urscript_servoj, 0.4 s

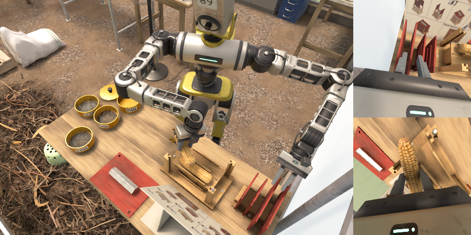R joints 91 13 -90 95 -97 98 -136, 428 -19 195, 11 -15 -98, -59 78 -19, 39. L joints 64 85 -75 109 -95 35 -2, 491 357 179, 64 -30 -71, -42 -91 0, 26. Torso joints 441. Base. Camera 916 61 1012, -60 -14 -79, -25 97 1
servoj([1.5824, 0.2276, -1.5668, 1.6573, -1.6908, 1.7121, -2.3681]) # right
rq_move(164) # right
servoj([1.1114, 1.4883, -1.3136, 1.9057, -1.6505, 0.6076, -0.0300]) # left
rq_move(194) # left
set_torso([0.441])
set_base([0.000, 0.000, 0.0000])

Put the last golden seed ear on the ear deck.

servoj([1.5649, 0.1023, -1.6028, 1.5943, -1.7508, 1.6404, -2.6074]) # right
rq_move(182) # right
servoj([1.1114, 1.4889, -1.3136, 1.9066, -1.6507, 0.6072, -0.0298]) # left
set_base([0.000, 0.000, 0.0001])
